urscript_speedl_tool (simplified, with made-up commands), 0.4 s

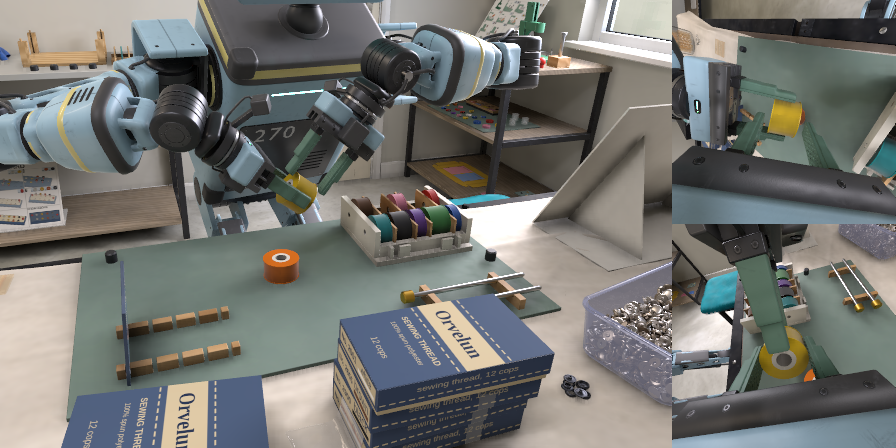R -56 329 790, 74 62 27, 35 0 -94, 55. L -35 305 798, -58 78 -22, 73 62 27, 54. Base. Camera 454, 1 44 90, 100 -2 0

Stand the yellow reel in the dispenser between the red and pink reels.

right: speedl(in_tool([0.000, 0.000, 0.000, 0.00, 0.00, 0.00]), a=5)
right: rq_move(143)
left: speedl(in_tool([0.000, 0.000, 0.000, 0.00, 0.00, 0.00]), a=5)
left: rq_move(163)
set_base([0.000, 0.000, 0.000])
